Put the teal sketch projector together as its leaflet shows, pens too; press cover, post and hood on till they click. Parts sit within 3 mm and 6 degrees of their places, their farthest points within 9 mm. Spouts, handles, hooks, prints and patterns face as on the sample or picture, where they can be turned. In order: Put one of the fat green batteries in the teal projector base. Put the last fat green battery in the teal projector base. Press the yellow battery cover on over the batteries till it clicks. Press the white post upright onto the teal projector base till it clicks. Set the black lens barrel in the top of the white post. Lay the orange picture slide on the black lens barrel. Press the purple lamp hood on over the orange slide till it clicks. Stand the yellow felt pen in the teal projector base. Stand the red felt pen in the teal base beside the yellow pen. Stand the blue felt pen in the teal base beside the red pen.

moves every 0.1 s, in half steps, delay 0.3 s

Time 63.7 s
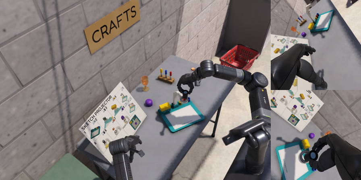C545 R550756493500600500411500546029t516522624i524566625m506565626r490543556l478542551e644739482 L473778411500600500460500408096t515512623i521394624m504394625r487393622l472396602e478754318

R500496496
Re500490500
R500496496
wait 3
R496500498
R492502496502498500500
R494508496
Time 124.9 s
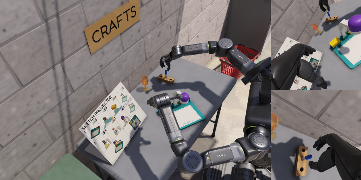C545 R530789589500600500443500582043t515518625i524575625m506576626r490540566l479539559e624737567 L508761463500600500527500404096t515512623i521394624m504394625r487393622l472396602e537744373

R502522498t500505500i500495500m500494500
Rt500505500i500495500m500494500
R502498498t500505500i500495500m500494500
Rt500505500i500495500m500494500
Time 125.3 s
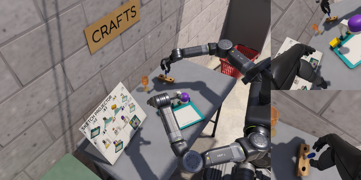C545 R530796590500600500443500582028t515526625i524569625m506568626r490540566l479539559e624740567 L508761464500600500527500404096t515512623i521394624m504394625r487393622l472396602e537744373

Rt500505500i500495500m500494500
Rt500505500i500494500m500494500
Rt500505500i500494500m500494500
Rt500501499i500494499m500499499
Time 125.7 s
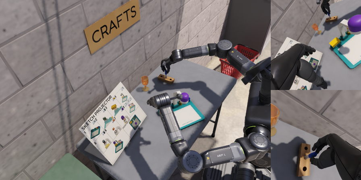C545 R530797589500600500443500582015t515532625i524563626m506560626r490540566l479539559e624740567 L508760463500600500527500404096t515512623i521394624m504394625r487393622l472396602e537744373

Rt500506498i500498499m500497498
Rt501512496i499497498m499495497r500500498l500500498
Rt502516495i499496498m499494497r500500497
Rl500500498
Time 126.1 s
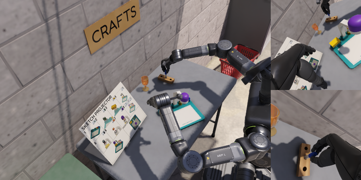C545 R530797589500600500443500582010t515532625i524558626m507557626r490540566l479539559e624740567 L508761463500600500527500404096t515512623i521394624m504394625r487393622l472396602e537744373

Rt501513496i499494498l501499498
hold
Rm500495498l501499498
hold
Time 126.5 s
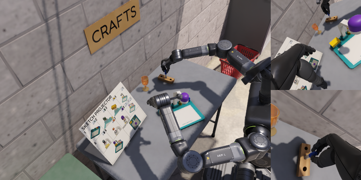C545 R530797589500600500443500582007t516535624i524559625m506556625r490540563l479539556e624740567 L508761463500600500527500404096t515512623i521394624m504394625r487393622l472396602e537744373

hold
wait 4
R502478498
R504456498
R510428497
